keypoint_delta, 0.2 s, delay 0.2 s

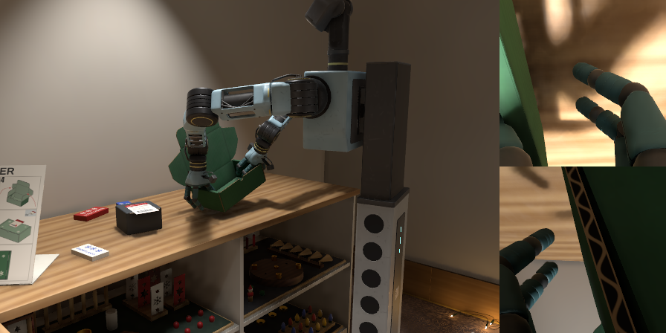R -7 350 1730, -36 81 47, -73 8 -68, 50, tips 18 -33 131, 19 33 131, -19 34 132, -19 -34 132. L -184 427 1520, -2 100 -1, -68 -2 -73, 47, tips 18 -1 129, 19 -64 129, -19 -64 130, -19 1 128. Base. Camera 1230, 0 18 98, 100 0 0

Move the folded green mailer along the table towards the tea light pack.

R501499502493502493501499497t500500500i500499500m500500500r500500500 L500501499514500515487499487t500500499i500516504m500514504r500500500
